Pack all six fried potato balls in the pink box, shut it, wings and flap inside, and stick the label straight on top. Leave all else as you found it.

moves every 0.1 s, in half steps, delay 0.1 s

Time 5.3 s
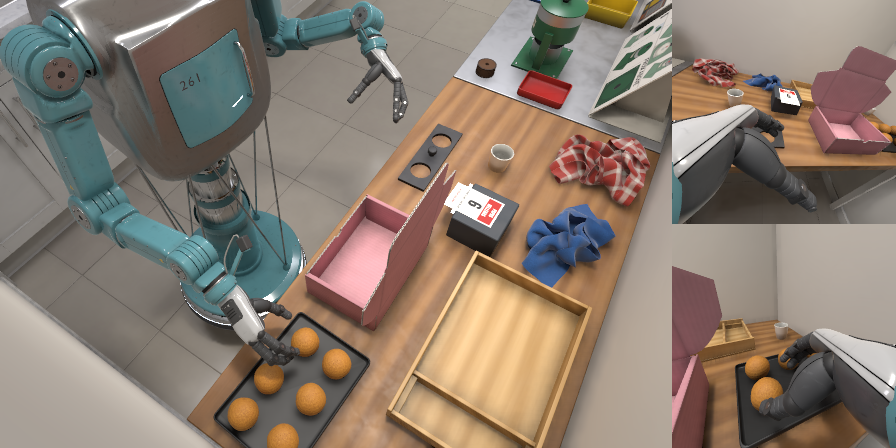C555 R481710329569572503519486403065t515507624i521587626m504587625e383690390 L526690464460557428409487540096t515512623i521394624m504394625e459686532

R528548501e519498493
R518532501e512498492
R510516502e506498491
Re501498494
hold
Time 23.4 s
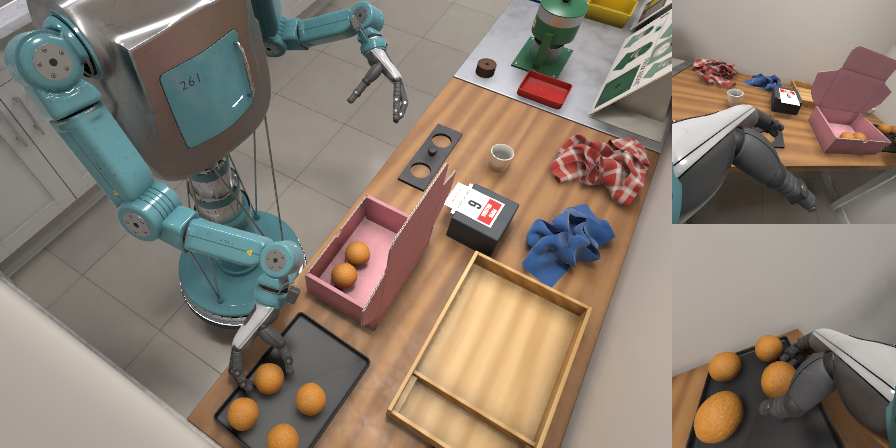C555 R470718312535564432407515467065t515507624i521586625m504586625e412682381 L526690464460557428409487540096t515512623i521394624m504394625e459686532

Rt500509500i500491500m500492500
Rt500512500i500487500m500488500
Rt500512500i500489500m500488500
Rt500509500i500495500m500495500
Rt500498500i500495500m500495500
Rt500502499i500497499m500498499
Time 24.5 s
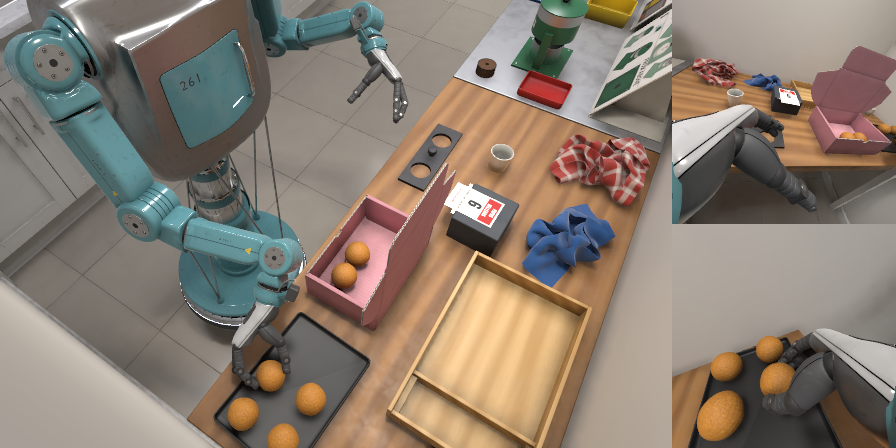C555 R472710314538565434409515462046t515514624i522574625m504575625e411682380 L526690464460557428409487540096t515512623i521394624m504394625e459686532

R527444539503468507500e483504495
R533466544503464509500
R534476547503462509500
R532482546505462507500
R534482549505464507500
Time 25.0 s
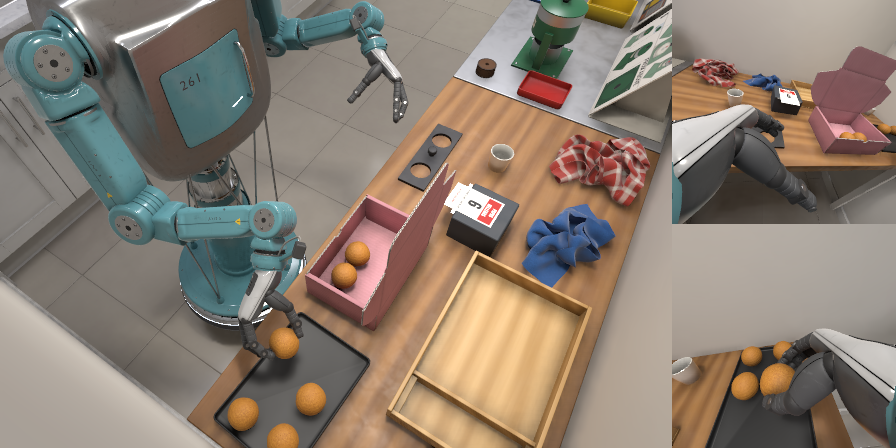C555 R480701325551569449422511438046t515514624i522574625m504575625e407683380 L526690464460557428409487540096t515512623i521394624m504394625e459686532

R536482551503464507500
R535482553503462507500e497498493
R535482555505462507500e497496491
R535480555505464507500e505496495
R537484555505464509500e509496497
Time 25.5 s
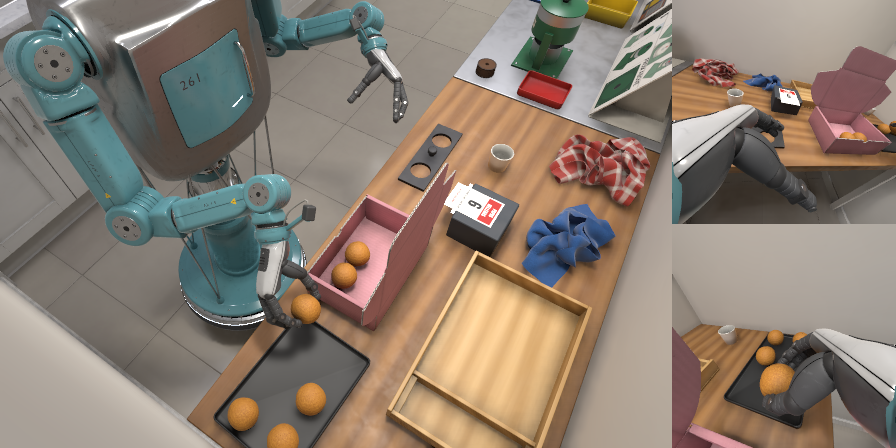C555 R489696339560574470446509416045t515514624i522574625m504575625e406683380 L526690464460557428409487540096t515512623i521394624m504394625e459686532

R538486558505462509500e511496498
R540490558505462507500e512496500
R542494560505462507500e514496500
R544496563503464507500e518494501
R543498567503464507500
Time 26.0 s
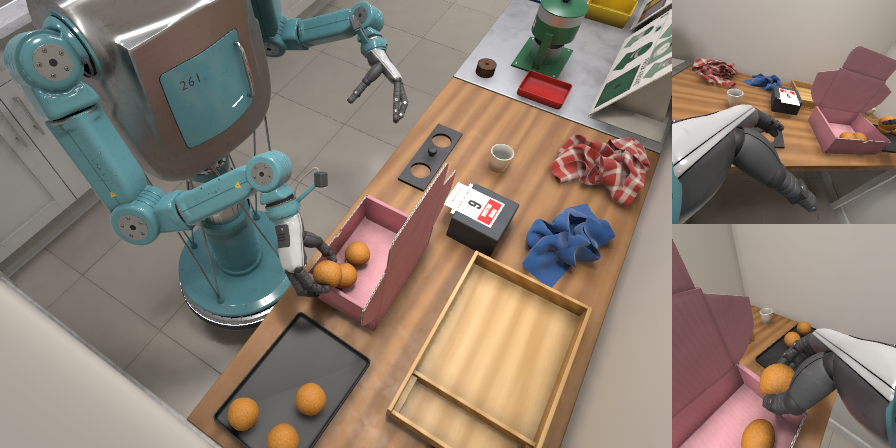C555 R500694356560580494477510403045t515514624i522574625m504575625e411682380 L526690464460557428409487540096t515512623i521394624m504394625e459686532

R545502569505462507500
R548502572505462507500
R550504574505464507500
R551506576505464509500e537486509
R551506576505462507500e539482507
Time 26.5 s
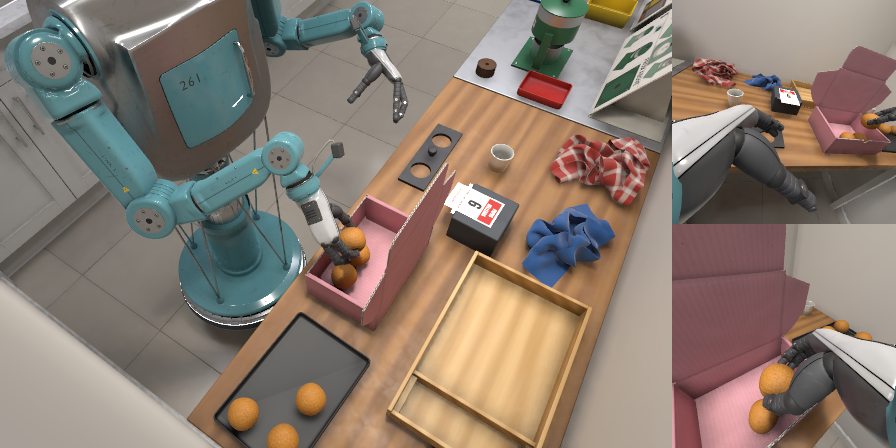C555 R514695378552584518512513402045t515514624i522574625m504575625e419679383 L526690464460557428409487540096t515512623i521394624m504394625e459686532

R548506572505464507500
R535504553503474505500
R519502530502486502500
R506502511
R502500502500498500500
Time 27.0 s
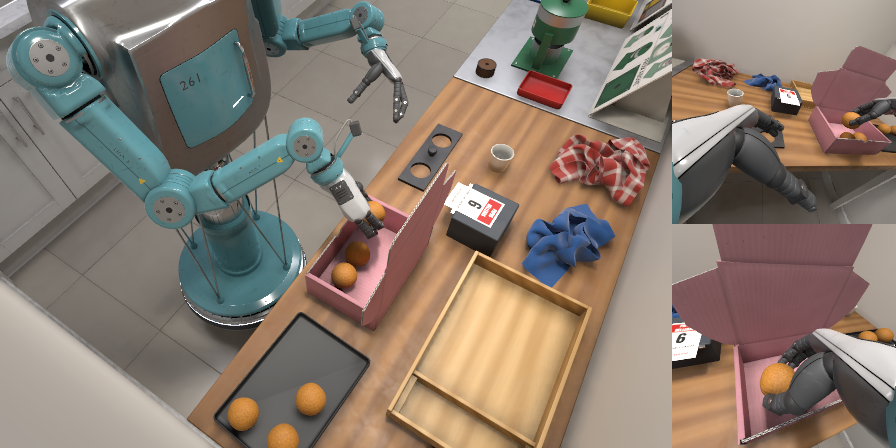C555 R522696390544585529531516406045t515514624i522574625m504575625e425676385 L526690464460557428409487540096t515512623i521394624m504394625e459686532

hold
hold
R506532503498500510500e512488488
R513566506495500517500e526474482
R515578505494500521500e535468488
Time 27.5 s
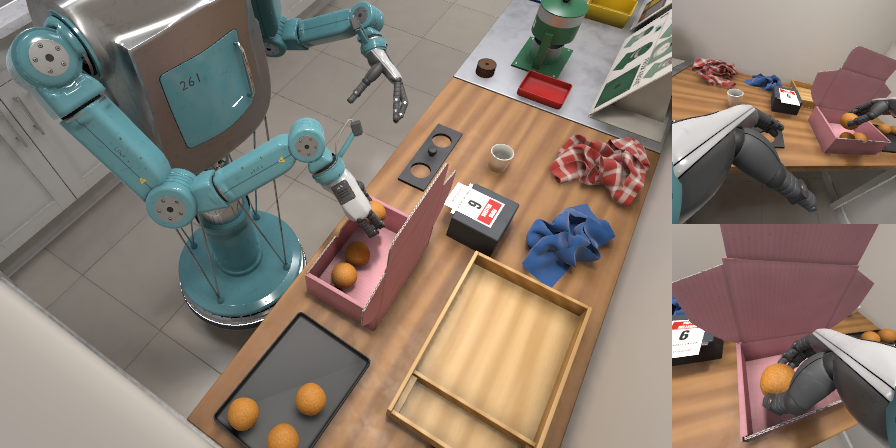C555 R522701391539587528531516406045t515515624i522574625m504575625e428674383 L526690464460557428409487540096t515512623i521394624m504394625e459686532

R513572506494500521500e537466496
R509560506495500517500e535470500
R508546503496502513500e530476503
R504528503498502510500e520484502
R502514502e513488498
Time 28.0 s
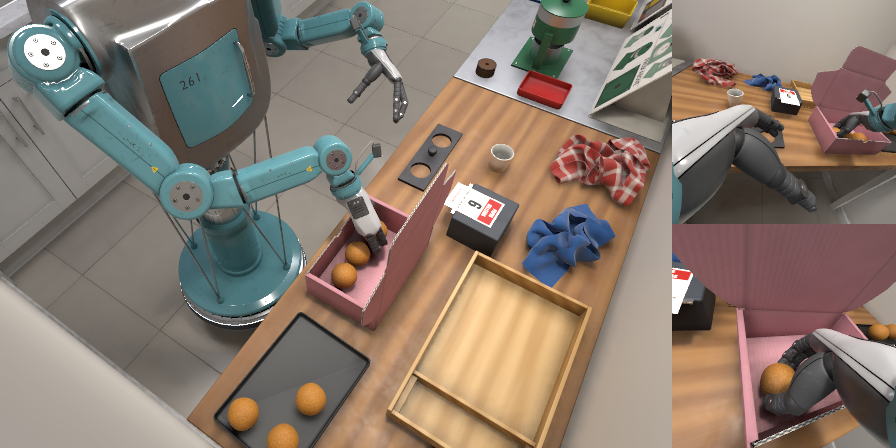C555 R525717392525594524527517405045t515515624i522574625m504575625e436667383 L526690464460557428409487540096t515512623i521394624m504394625e459686532

hold
R500502500
hold
hold
hold
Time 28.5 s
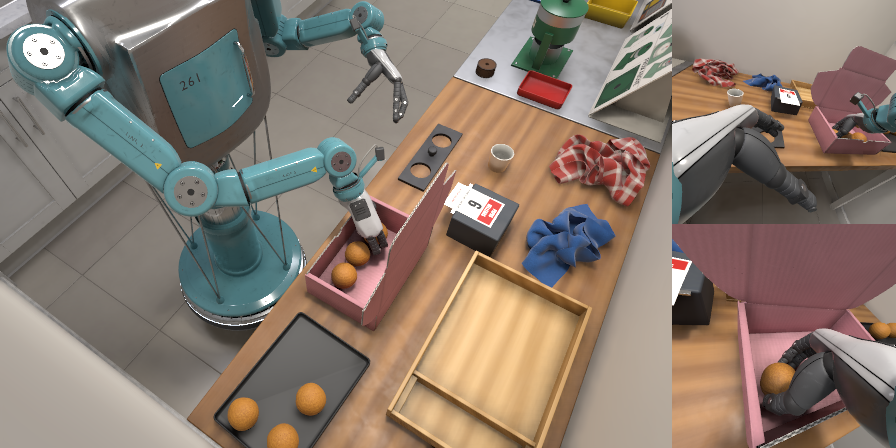C555 R525718392524594524527517405045t515515624i522574625m504575625e436666383 L526690464460557428409487540096t515512623i521394624m504394625e459686532

Rt500502500i500500501m500501500
R500502500t500499500i500505501m500504500
Rt500497500i500507500m500507500
Rt500497500i499507500
Ri500504500
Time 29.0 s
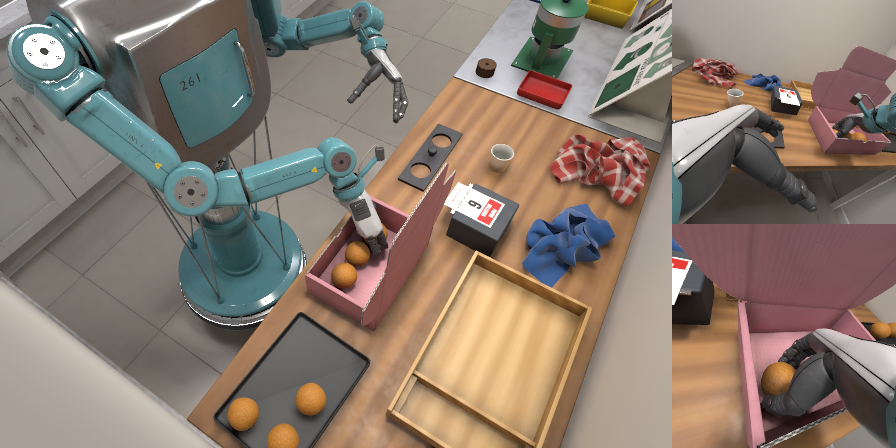C555 R525718392524594524527517405054t515512624i521581625m504581625e436666383 L526690464460557428409487540096t515512623i521394624m504394625e459686532

Ri500501500
hold
R498492500
R495456495502500490500e489492461
R490418490506500479500e474490439
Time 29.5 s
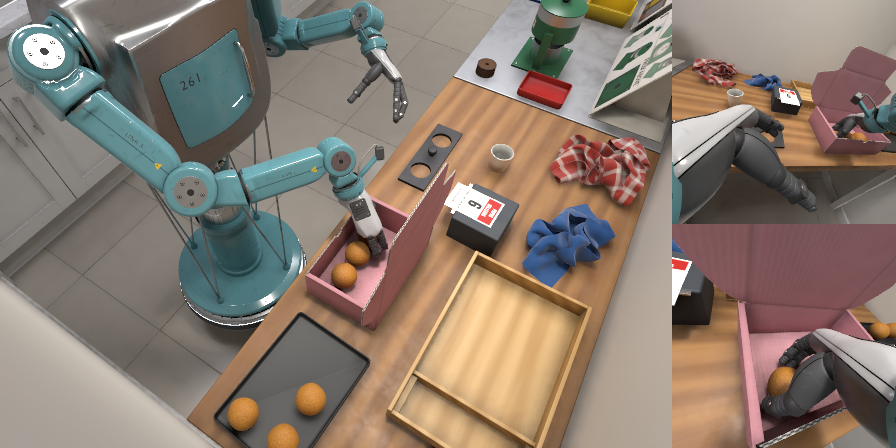C555 R525712391529593525528516405056t515511624i521582625m504582625e435666380 L526690464460557428409487540096t515512623i521394624m504394625e459686532

R486400487507500475500e468492439
R484402485507502475500e468496452
R476428465504512480500e465502459
R465460443500522486500e459506466
R458486428496530489500e458510472
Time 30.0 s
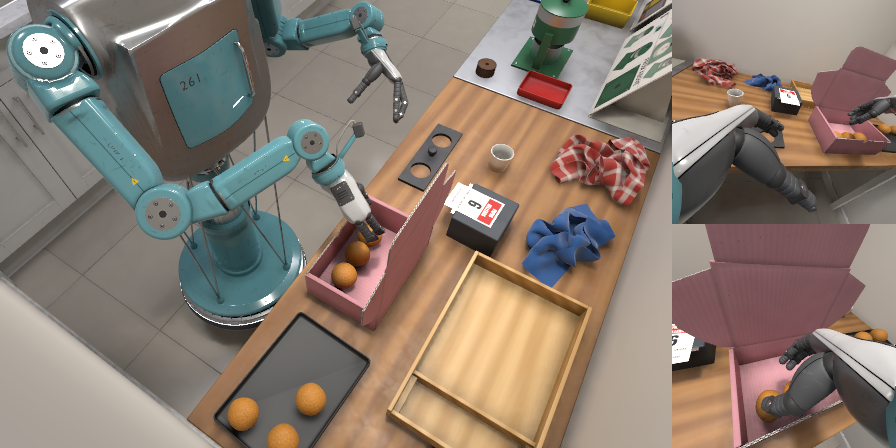C555 R518694382548585523520514403056t515511624i521582625m504582625e426665367 L526690464460557428409488540096t515512623i521394624m504394625e459686532

R457500423495534491500e458520484
R457508423495536493500
R457510423495536493500
R457508421493536495500
R457508421493536495500
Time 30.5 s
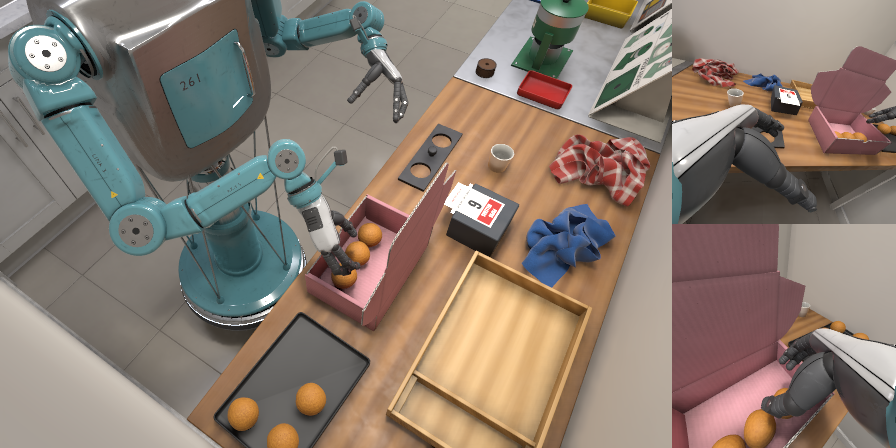C555 R508695362557582503492509401056t515511624i521582625m504582625e415670364 L526690464460557428409487540096t515512623i521394624m504394625e459686532

R457508423495536493500e470502486
R457508421495536493500e472500485
R457508421493536493500e476502488
R457510421493536495500e477504490
R457510421493536495500e481502493
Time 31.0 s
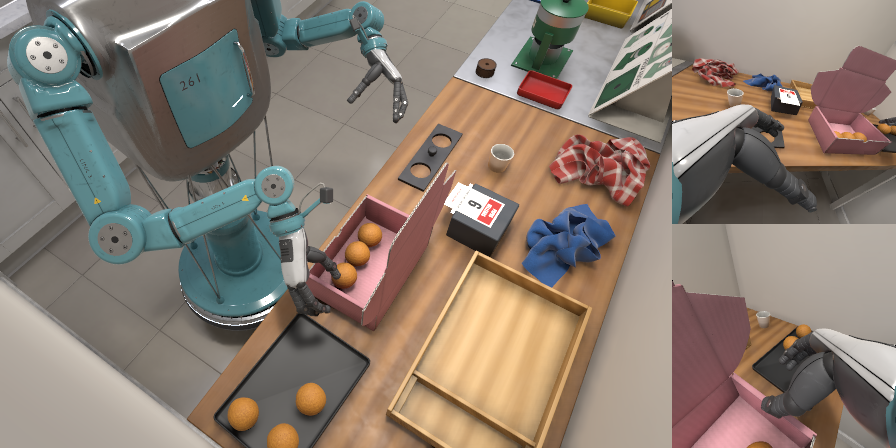C555 R497697341559578480461506408056t515511624i521582625m504582625e408670360 L526690464460557428409487540096t515512623i521394624m504394625e459686532

R459510422493536493500e485500493
R460514418491534492500
R464520414489532492500
R471530412484526489500
R477538415482518489500
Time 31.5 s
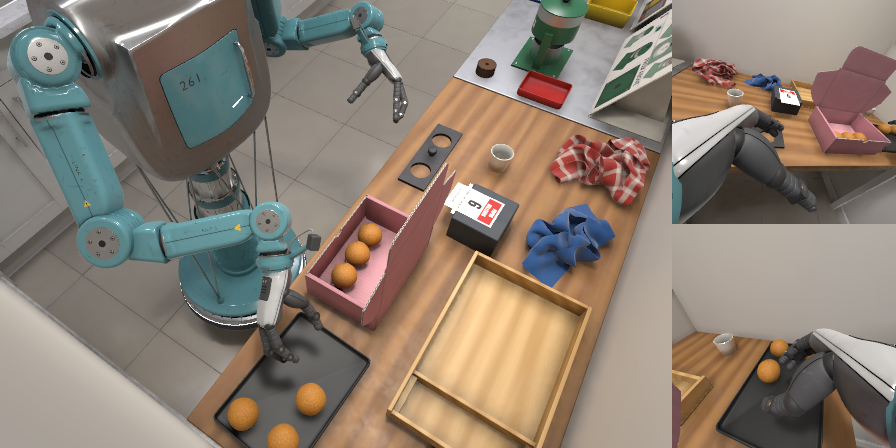C555 R487702318556571456436503423056t515511624i521582625m504582625e404671359 L526690464460557428409487540096t515512623i521394624m504394625e459686532

R485532438485510491500e494498497
R494518466489504494500
R500506486494502497500
hold
R500500500
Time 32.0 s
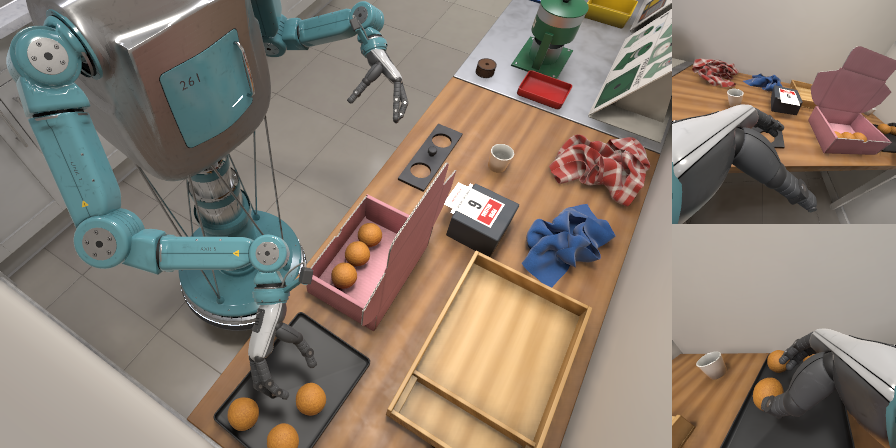C555 R485706308556564448432499426056t515511624i521582625m504582625e404671359 L526690464460557428409487540096t515512623i521394624m504394625e459686532

hold
R500506498t500498500i500503500m500503500
R512530490t500496500i500505500m500505500
R522554480t500496500
R525556476
R522546480500500498500
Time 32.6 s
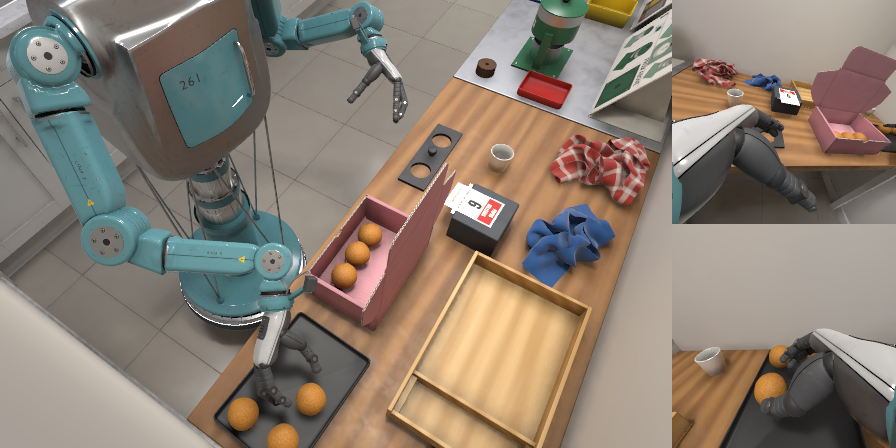C555 R488715305556565448432499426064t515508624i521587625m504587625e409671362 L526690464460557428409487540096t515512623i521394624m504394625e459686532

R515528486
R507516493
R505506497
hold
hold
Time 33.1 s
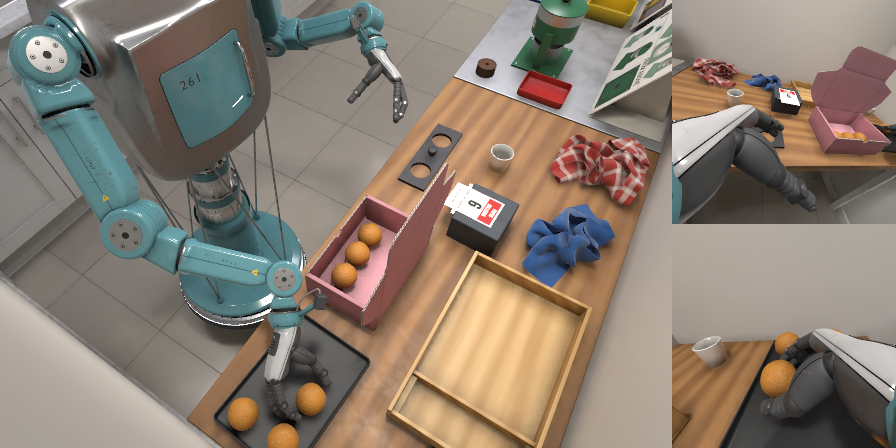C555 R490719302557564448432500426065t515507624i521587625m504587625e413671364 L526690464460557428409487540096t515512623i521394624m504394625e459686532

hold
Rt500507500i500494500m500494500
Rt500512500i500489500m500489500
Rt500513500i500488500m500488500
Rt500501500i500499500m500499500
Rt500503500i500498500m500499500
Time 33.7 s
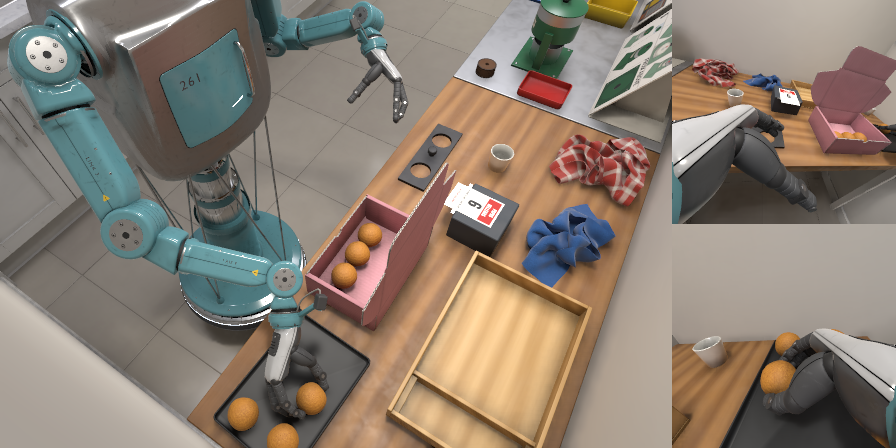C555 R490719302557564448432500426050t515514625i521579626m504579626e413671364 L526690464460557428409487540096t515512623i521394624m504394625e459686532

Rt500504499i500497499
R497478506506500501500
R495436517513498504500e471490470
R491414529521496506500t501504500e466484463
R487418540529494507500e473482469
R485430548535492508500e482484476
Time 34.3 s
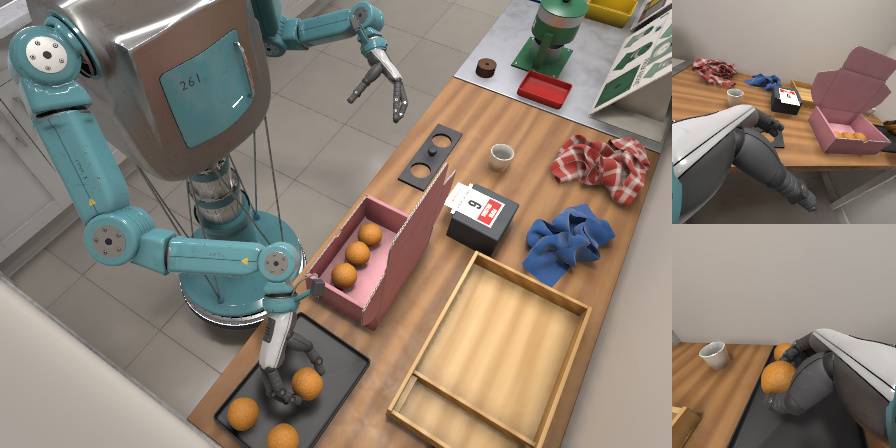C555 R488705309555573459434509425047t515516624i521577625m504579626e407668358 L526690464460557428409488540096t515512623i521394624m504394625e459686532

R487442550535492510500m500498499e491486480
R487452550535492510500
R489456553537492511500
R492458555535490510500
R495464560535486510500
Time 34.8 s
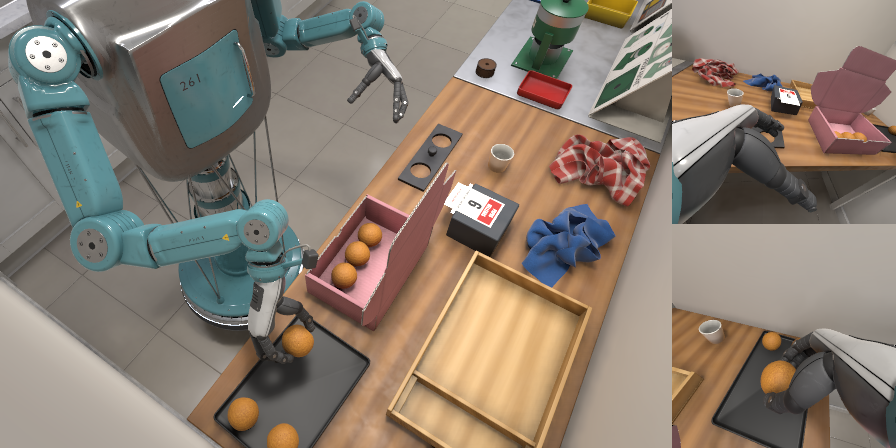C555 R485692323551585488438527426046t515516624i521577625m504578625e407665354 L526690464460557428409487540096t515512623i521394624m504394625e459686532

R503474562525482510500
R518484558508476510500
R530498546493472505500
R537510531482474501500
R536516517474476499500
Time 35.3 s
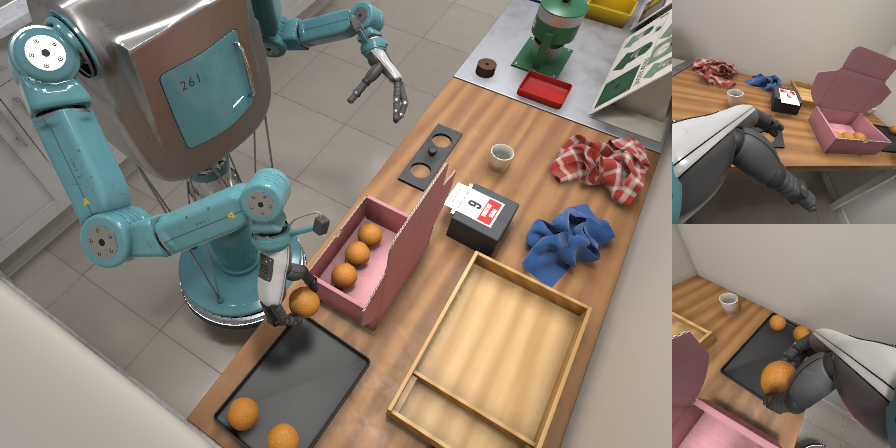C555 R490690337546589502453526416046t515516624i521577625m504578625e411665356 L526690464460557428409487540096t515512623i521394624m504394625e459686532

R536516513472476497500e502498502
R536516515472476497500e504498503
R537514521474476497500e507502505
R539508531478472500500e511502506
R539500542481468503500e517498507
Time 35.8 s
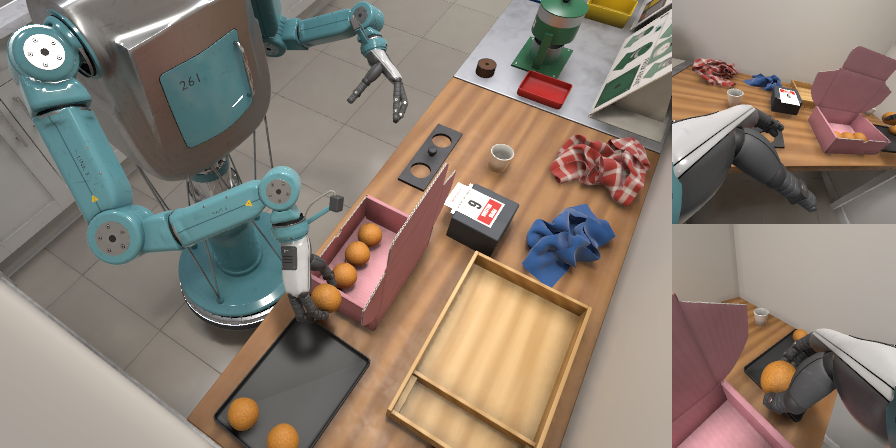C555 R501693343547588491477502403046t515516624i521577625m504578625e413665357 L526690464460557428409487540096t515512623i521394624m504394625e459686532

R538498547485468505500e519496507
R538500547485468505500e521494508
R539502545483468505500
R538506539481468505500
R538510535479470502500
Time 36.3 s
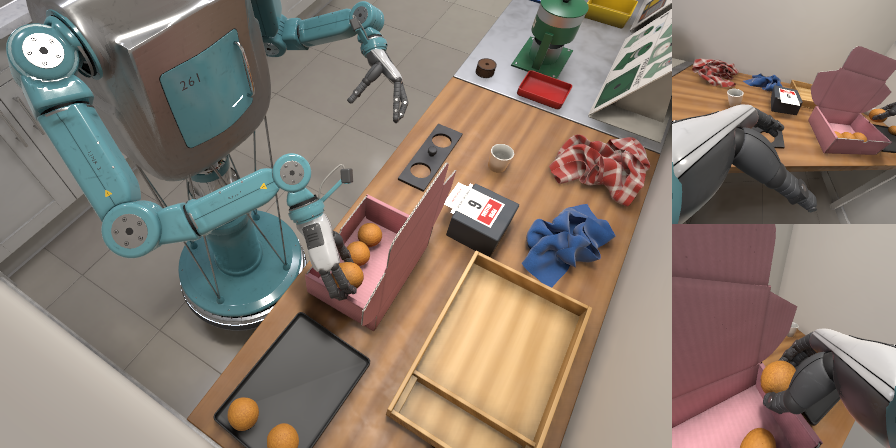C555 R510694353545589491504488401046t515516624i521577625m504578625e419664360 L526690464460557428409487540096t515512623i521394624m504394625e459686532

R538510535480470500500
R531508530484474501500
R521504520489484502500
R510502510496492501500
hold
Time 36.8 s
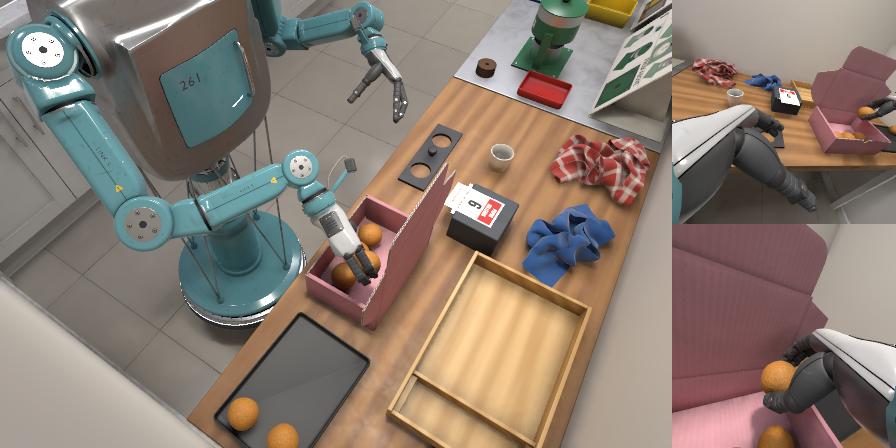C555 R518696360546588488522475406046t515516624i521577625m504578625e422663362 L526690464460557428409487540096t515512623i521394624m504394625e459686532

R500500500
R500500500500500498500
hold
hold
R504532499496500509500e513498506
R509566497495500519500e523502520
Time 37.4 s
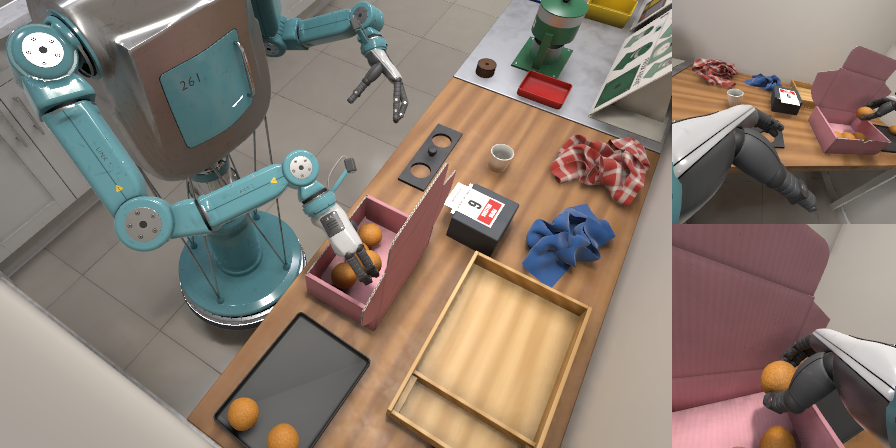C555 R518697360546588488523475406046t515516624i521577625m504578625e422663362 L526690464460557428409487540096t515512623i521394624m504394625e459686532

R513580496494500521500e529506532
R511576496494500521500e528506536
R509562497495500517500e527504533
R506548499496500513500e522502526
R504530499497500508500
